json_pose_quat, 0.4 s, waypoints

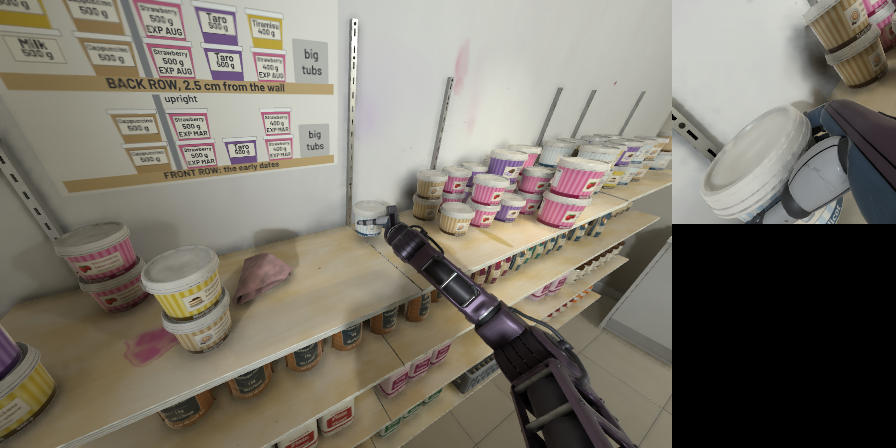R 708 -235 1392, 80 56 -21, 57 -82 0, 79, tips 13 -9 104, 17 83 105, 3 81 106, -11 80 102, -23 76 91. Base. Head -11 28. Camera 142 -21 1688, 87 -17 -47, -19 -98 0
{"arm": {"position": [0.708, -0.235, 1.392], "rotation": [0.190, -0.742, -0.232, -0.599], "gripper": 0.079, "thumb": [0.013, -0.009, 0.104], "index": [0.017, 0.083, 0.105], "middle": [0.003, 0.081, 0.106], "ring": [-0.011, 0.080, 0.102], "little": [-0.023, 0.076, 0.091]}, "base": [0.000, 0.000, 0.000], "head": [-0.191, 0.488]}

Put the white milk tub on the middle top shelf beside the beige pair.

{"arm": {"position": [0.759, -0.326, 1.391], "rotation": [0.162, -0.751, -0.198, -0.608], "gripper": 0.064, "thumb": [0.014, 0.031, 0.106], "index": [0.017, 0.067, 0.108], "middle": [0.004, 0.066, 0.105], "ring": [-0.011, 0.074, 0.103], "little": [-0.023, 0.077, 0.091]}, "head": [-0.189, 0.488]}
